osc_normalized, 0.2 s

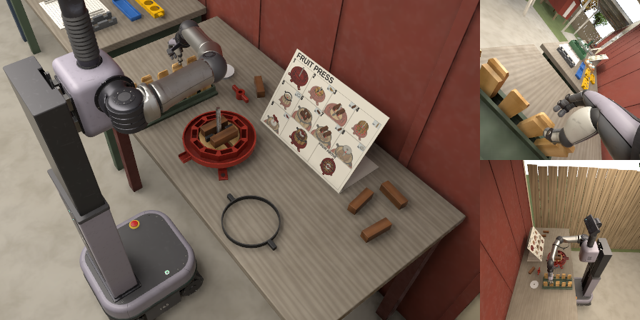R 429 230 145, 0 0 -100, 1 100 0, 30, tips 13 18 105, 20 60 105, 5 61 105, -8 34 55. Base. Camera -221 -1059 1245, 38 52 -77, 81 -59 0

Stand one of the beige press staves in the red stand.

[0.001, 0.006, -0.093, 0.000, 0.000, 0.000, 0.38, -0.001, 0.011, 0.005, 0.000, 0.001, -0.004, 0.000, -0.016, 0.000, 0.000, 0.000, 0.000, 0.000, 0.000, 0.000]
